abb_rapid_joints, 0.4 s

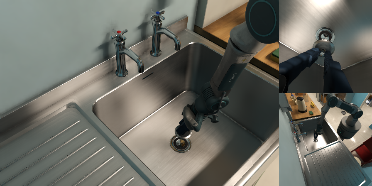R joints 17 66 103 103 14 -144, 588 -112 114, 31 15 -94, -43 90 1, 19. Torso joints 267. Camera 218 427 1004, 51 -45 -73, -66 -75 -1
MoveAbsJ [17.3,65.6,102.6,102.7,14.1,-144.1], vmax, fine, tool0;
g_MoveTo 18.9;
Set_torso [266.6];

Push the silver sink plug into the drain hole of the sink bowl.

MoveAbsJ [17.3,71.8,97.5,107.1,14.4,-148.6], vmax, fine, tool0;
g_MoveTo 0.0;
